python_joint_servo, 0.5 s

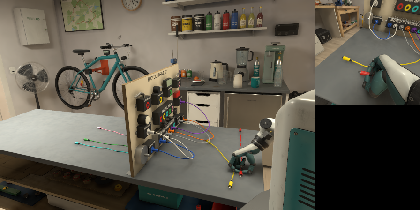R joints -3 56 100 95 -66 -20, 382 -345 -4, -23 42 -88, 87 49 0, 0, tips 18 35 105, 19 57 107, 6 43 67, -10 40 59, -21 40 54. Torso joints 359. Base. Camera -76 390 560, 78 -56 -29, -60 -80 -5
arm.servo_j([-0.053, 0.982, 1.739, 1.662, -1.143, -0.355])
arm.gripper.move(0.000)
arm.move_thumb(0.018, 0.035, 0.105)
arm.move_index(0.019, 0.057, 0.107)
arm.move_middle(0.006, 0.043, 0.067)
arm.move_ring(-0.010, 0.040, 0.059)
arm.move_little(-0.021, 0.040, 0.054)
torso.move(0.359)
base.move(0.000, 0.000, 0.000)

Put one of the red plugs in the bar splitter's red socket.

arm.servo_j([-0.073, 1.092, 1.798, 1.743, -1.097, -0.297])
arm.move_thumb(0.019, 0.039, 0.105)
arm.move_index(0.019, 0.052, 0.106)
arm.move_middle(0.006, 0.044, 0.063)
arm.move_ring(-0.009, 0.041, 0.057)
arm.move_little(-0.021, 0.041, 0.051)
